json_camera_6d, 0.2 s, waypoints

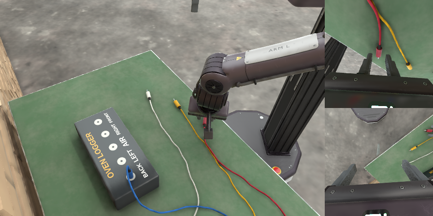R 103 -356 862, 0 67 74, -4 74 -67, 110. L 141 28 856, 8 29 95, -98 -15 13, 31. Camera 683, 0 -68 -74
{"right": {"position": [0.103, -0.356, 0.862], "rotation": [0.999, 0.027, -0.027, -0.038, 0.738, -0.673], "gripper": 0.110}, "left": {"position": [0.141, 0.028, 0.856], "rotation": [-0.180, 0.945, -0.274, -0.980, -0.148, 0.133], "gripper": 0.031}}

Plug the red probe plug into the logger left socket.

{"right": {"position": [0.102, -0.356, 0.862], "rotation": [0.999, 0.026, -0.028, -0.038, 0.739, -0.673], "gripper": 0.110}, "left": {"position": [0.141, 0.037, 0.867], "rotation": [-0.180, 0.945, -0.275, -0.980, -0.148, 0.131], "gripper": 0.031}}
